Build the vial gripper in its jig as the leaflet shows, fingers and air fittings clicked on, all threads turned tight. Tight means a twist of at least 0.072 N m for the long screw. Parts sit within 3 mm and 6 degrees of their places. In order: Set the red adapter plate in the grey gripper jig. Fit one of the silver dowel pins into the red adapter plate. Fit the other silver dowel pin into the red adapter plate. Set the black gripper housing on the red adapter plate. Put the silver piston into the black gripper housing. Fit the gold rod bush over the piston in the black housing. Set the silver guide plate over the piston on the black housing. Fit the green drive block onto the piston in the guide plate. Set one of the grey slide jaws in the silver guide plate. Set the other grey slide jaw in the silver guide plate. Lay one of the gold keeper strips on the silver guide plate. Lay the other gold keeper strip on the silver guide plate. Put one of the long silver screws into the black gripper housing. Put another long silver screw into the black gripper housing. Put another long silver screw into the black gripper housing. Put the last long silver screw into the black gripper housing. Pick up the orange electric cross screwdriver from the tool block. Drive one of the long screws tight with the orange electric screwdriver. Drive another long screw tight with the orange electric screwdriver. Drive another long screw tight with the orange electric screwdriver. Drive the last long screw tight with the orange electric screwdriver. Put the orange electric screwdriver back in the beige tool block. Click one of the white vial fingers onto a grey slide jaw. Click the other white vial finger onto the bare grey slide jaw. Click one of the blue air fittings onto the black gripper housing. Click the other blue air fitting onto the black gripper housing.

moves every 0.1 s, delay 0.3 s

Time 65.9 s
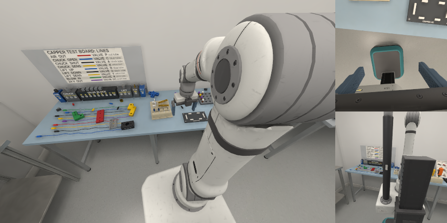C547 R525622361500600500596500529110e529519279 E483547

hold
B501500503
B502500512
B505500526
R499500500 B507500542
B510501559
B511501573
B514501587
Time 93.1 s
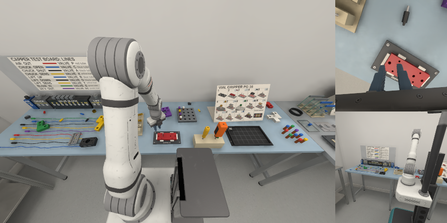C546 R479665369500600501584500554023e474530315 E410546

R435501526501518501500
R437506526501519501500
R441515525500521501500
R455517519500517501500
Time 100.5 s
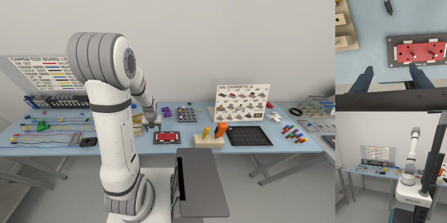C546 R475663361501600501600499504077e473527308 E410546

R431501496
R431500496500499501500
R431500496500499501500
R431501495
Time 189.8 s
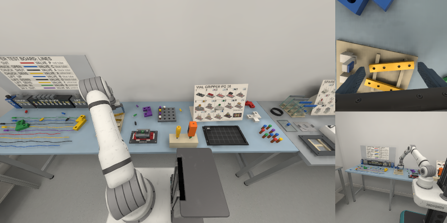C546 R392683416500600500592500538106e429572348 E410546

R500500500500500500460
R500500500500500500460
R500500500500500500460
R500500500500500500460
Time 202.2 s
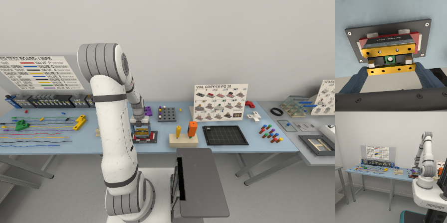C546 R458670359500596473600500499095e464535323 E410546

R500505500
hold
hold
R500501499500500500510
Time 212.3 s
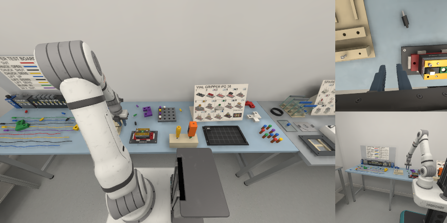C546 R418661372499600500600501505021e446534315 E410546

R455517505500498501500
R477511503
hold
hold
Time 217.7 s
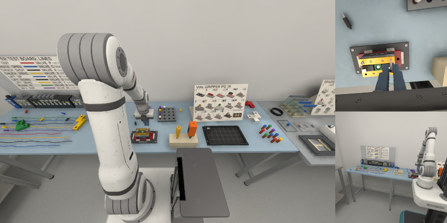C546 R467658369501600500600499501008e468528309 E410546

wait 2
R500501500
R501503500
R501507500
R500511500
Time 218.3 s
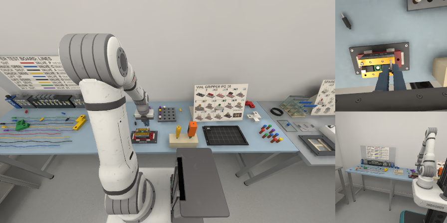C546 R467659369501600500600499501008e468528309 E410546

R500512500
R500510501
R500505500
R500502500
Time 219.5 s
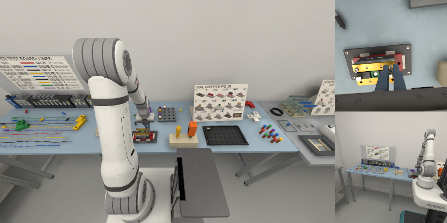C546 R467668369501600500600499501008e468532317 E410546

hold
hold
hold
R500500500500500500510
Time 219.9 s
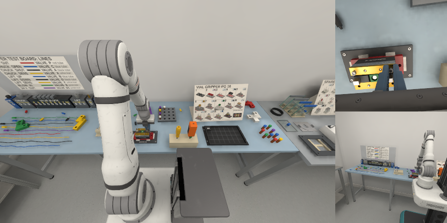C546 R467670369501600500600499501008e468532319 E410546

R500500500500500500507
hold
hold
R495492500
R486479501
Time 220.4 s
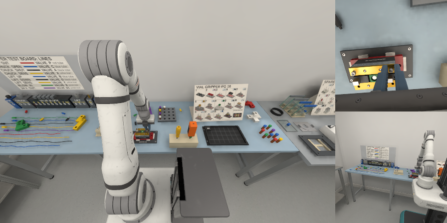C546 R467670369501600500600499501017e468533319 E410546

R470475502501499500504
R450481503501498500500
R438491503500498501500
R433497504499498501500
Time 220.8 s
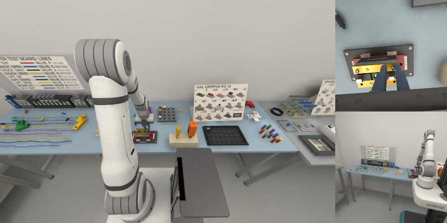C546 R465667369501600500600499501015e467531316 E410546

R433499503
R433500504500499500500
R433500504500498501500
R433500504
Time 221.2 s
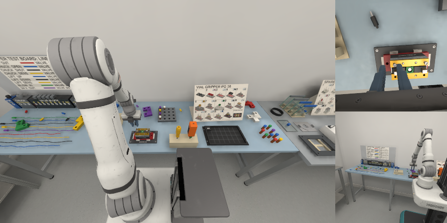C546 R443662370501600501600499504021e458530313 E410546

R433501504500498501500
R432502504
R434507504500498501500
R438514504
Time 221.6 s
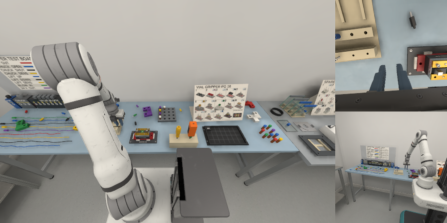C546 R415661371501600500600499506021e445534315 E410546

R453516503500499501500
R476510501
hold
hold
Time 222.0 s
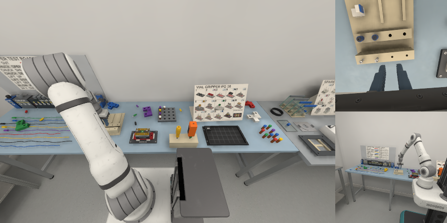C546 R389664373500600500600500508021e431541319 E410546

hold
R499511501
R500520500500499500500
R500521500
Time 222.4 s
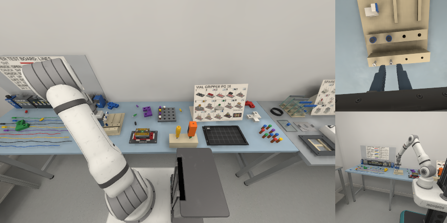C546 R383667373500600500600500508021e427544320 E410546

R500514500
R500507500
hold
R500501500
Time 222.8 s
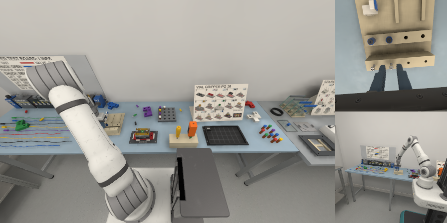C546 R383673373500600500600500509021e425547322 E410546

R500500500500500500479
hold
hold
hold
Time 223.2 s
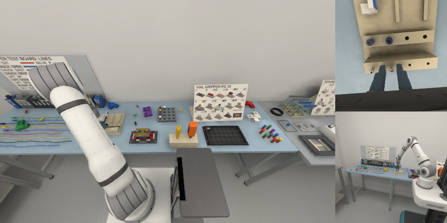C546 R383675373500600500600500509021e424548323 E410546

hold
hold
hold
hold
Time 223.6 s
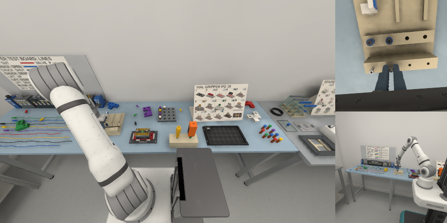C546 R383675373500600500600500509008e424548324 E410546

R500489500
R500478500
R501472500
R502471499
R504464499500501500500
R511456498
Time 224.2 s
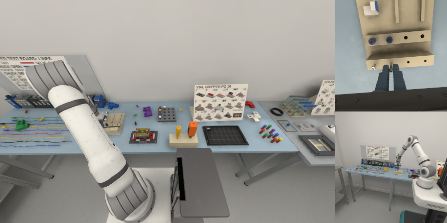C546 R383669373500600500600500509008e426546322 E410546

R528456495500501500500
R545465493500502500500
R558479491
R563490490499502499500
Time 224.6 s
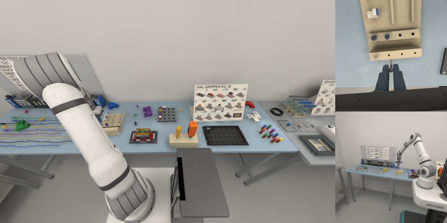C546 R388652372499600501600501508008e435536313 E410546

R565497489
R565500489500501499500
R565500489500501500500
R565500489500502500500
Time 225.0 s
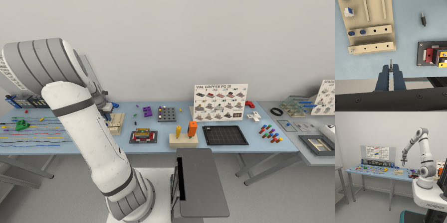C546 R409646369499600500600501506008e446530307 E410546

R565500490
R565501489500501499500
R565503489500501499500
R563507490500502499500
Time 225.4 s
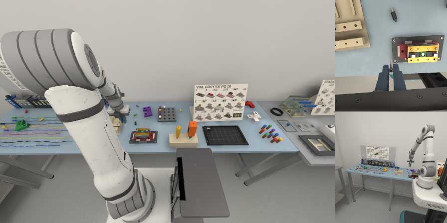C546 R435646365499600500600501504008e458525300 E410546

R550516493
R534523495
R517520498
R506510500500500499500
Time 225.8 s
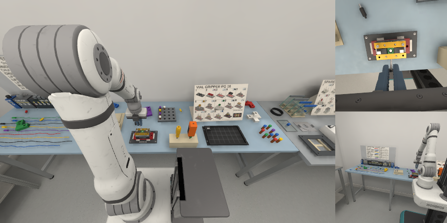C546 R461648361499600501600501502008e466523295 E410546

hold
hold
hold
hold
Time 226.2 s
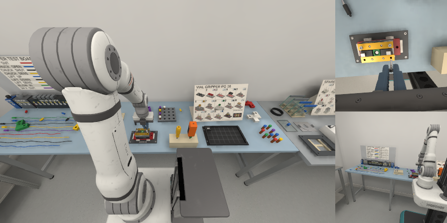C546 R467654360500600500600500502008e469524299 E410546

R500505500
R500511500500501501500
R500510500
R500506501
R500503500
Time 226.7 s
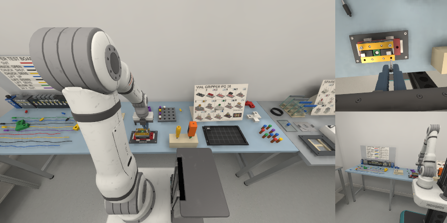C546 R467655360500600501600500502008e469524300 E410546

R500503500
R500502500
R500502500
hold
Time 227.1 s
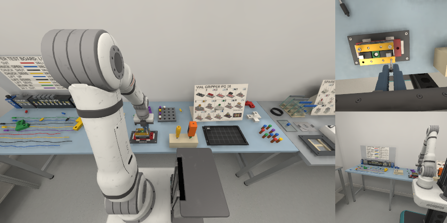C546 R467658360499600500600501501008e469525303 E410546

hold
hold
R500501500
R500503500
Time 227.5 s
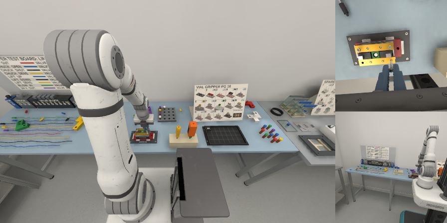C546 R467659360499600500600501501008e469525303 E410546

R500507500
R500510500
R500511500
R500510500
hold
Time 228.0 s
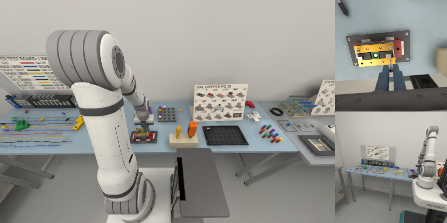C546 R467660360499600501600501501008e469526305 E410546

hold
R500500500
hold
hold
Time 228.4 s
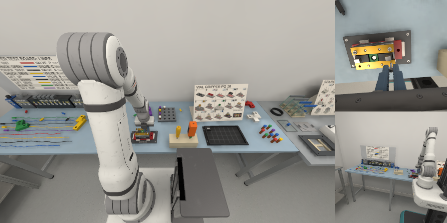C546 R467664360499600500600501501008e469527308 E410546

R500506500
R500512499
R500515499
R500512499
R500508499
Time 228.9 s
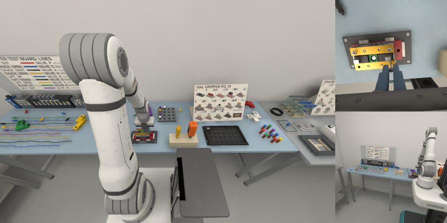C546 R467665360499600501600501501008e469528309 E410546

R500504500
hold
hold
hold
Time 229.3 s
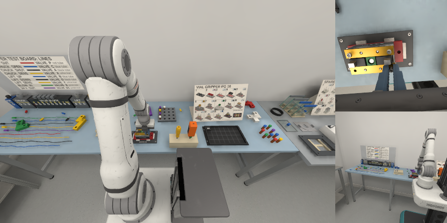C546 R467670359499600501600501501008e469530314 E410546

R499500501500499500510
R499500501500499500507
hold
hold
R500499500
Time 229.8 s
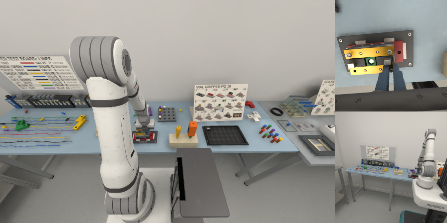C546 R467670359499600500600501501008e469530314 E410546

hold
R496493501
R487481502
R472476504500499500506
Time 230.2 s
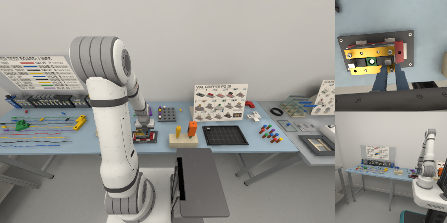C546 R467670360499600500600501502015e469530314 E410546

R452481506
R440491508500499500500
R436496509500499500500
R435499509
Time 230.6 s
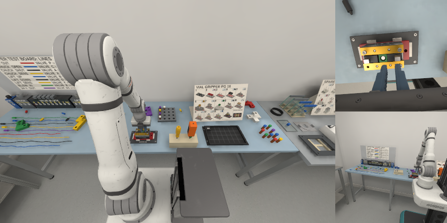C546 R460663361499600500600501502015e466528309 E410546

R435500509500499501500
R435501510500498501500
R435500510
R435500510500499500500
